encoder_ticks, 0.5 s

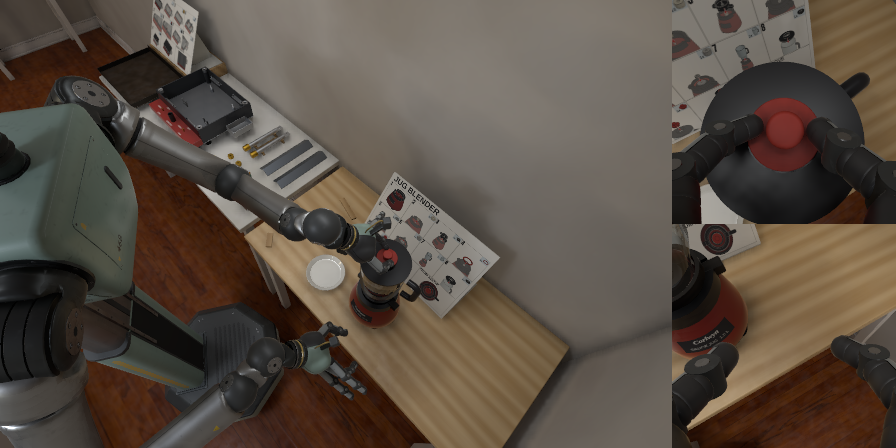R joints -14 39 -12 125 -10 -53 137, 526 -267 250, 76 4 -65, 5 -100 0, 61, tips 0 -40 145, 23 103 129, 0 39 147, -23 102 129. L joints 42 -3 -54 87 19 -87 121, 669 -94 372, 67 -4 -74, -8 -100 -2, 28, tips 0 24 145, 23 -103 129, 0 -21 146, -23 -99 132. Torso joints 926. Base. Camera 453 -448 1131, 13 52 -84, 97 -23 0
1883,2490,1912,3474,1932,1442,3604,61,0,-40,145,23,103,129,0,39,147,-23,102,129,2528,2009,1434,3035,2265,1056,3424,28,0,24,145,23,-103,129,0,-21,146,-23,-99,132,926,0,0,2048

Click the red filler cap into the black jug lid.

1884,2489,1912,3472,1930,1442,3605,61,0,-40,145,23,103,129,0,39,147,-23,102,129,2521,2011,1430,3028,2267,1069,3425,30,0,25,145,23,-102,129,0,-23,147,-23,-103,129,926,0,0,2048
